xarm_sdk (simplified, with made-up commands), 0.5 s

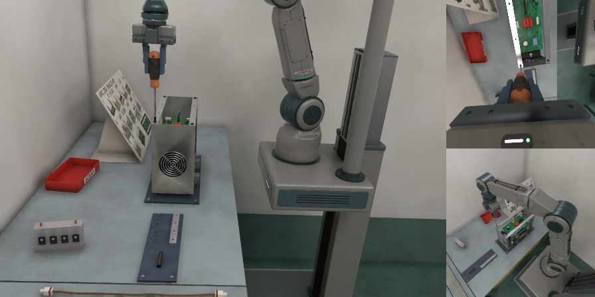R 521 109 407, 0 0 -100, -100 9 0, 31. Base. Camera 388 1250 639, -6 -92 -38, -100 4 6
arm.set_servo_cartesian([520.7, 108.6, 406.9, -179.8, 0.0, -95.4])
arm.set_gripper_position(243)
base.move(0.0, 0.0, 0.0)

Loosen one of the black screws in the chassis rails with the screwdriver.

arm.set_servo_cartesian([521.0, 109.7, 405.7, -179.8, -0.1, -61.4])
arm.set_gripper_position(169)
